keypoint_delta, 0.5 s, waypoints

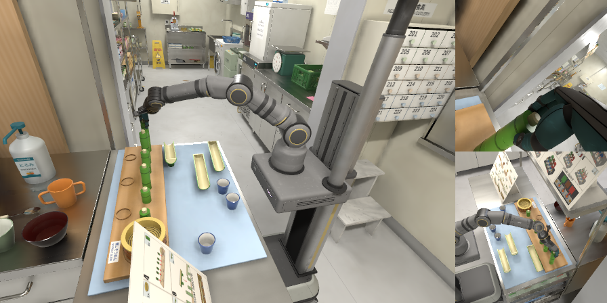R -339 486 951, -12 98 13, -59 -18 79, 25, tips 13 17 104, 17 56 105, 3 54 105. Base. Camera 651, 3 54 84, 100 -6 0

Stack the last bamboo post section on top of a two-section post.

R501501498508503490488496517t500491500i500512500m500513500 B500500500
